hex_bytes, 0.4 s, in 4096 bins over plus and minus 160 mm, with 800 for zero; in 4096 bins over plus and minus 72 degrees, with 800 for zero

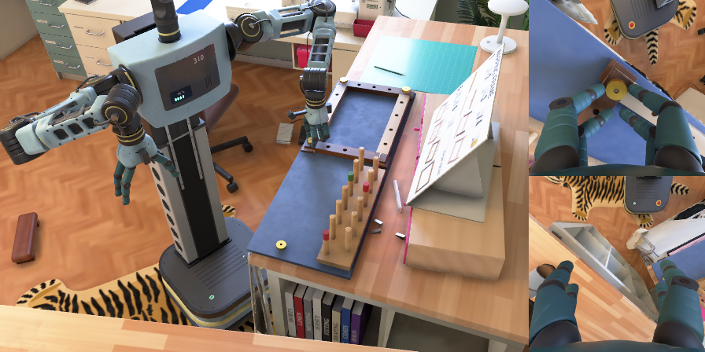R -350 832 887, 0 100 0, 79 0 62, 112, tips 19 -66 131, 19 66 131, -19 66 131, -19 -66 131. L 73 1080 1305, 0 100 0, -24 0 97, 29, tips 19 22 131, 19 -23 131, -19 -12 128, -19 11 128. Base. Camera 2049, -6 69 73, 100 9 0

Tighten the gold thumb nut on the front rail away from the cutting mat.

80080080080080080000080080080080080080080080080080080080085B8B57FE8017F8264B2980080080080080080080079C81A80086881A800800800
